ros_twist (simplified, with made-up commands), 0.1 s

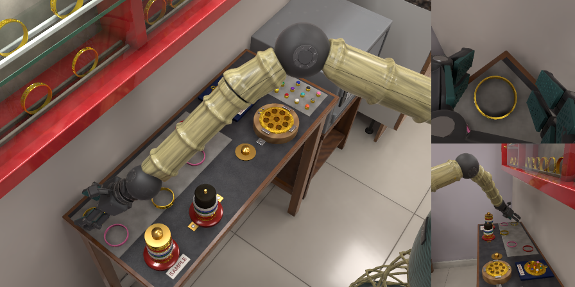R 1010 134 54, 71 20 -68, 27 -96 0, 80. Base. Camera 479 608 1193, 20 -56 -80, -94 -34 0

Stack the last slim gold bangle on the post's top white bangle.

twist: {linear: {x: 0.000, y: 0.000, z: 0.000}, angular: {x: 0.00, y: 0.00, z: 0.00}}
gripper: {position: 0.080}
cmd_vel: {linear: {x: 0.000, y: 0.000}, angular: {z: 0.00}}
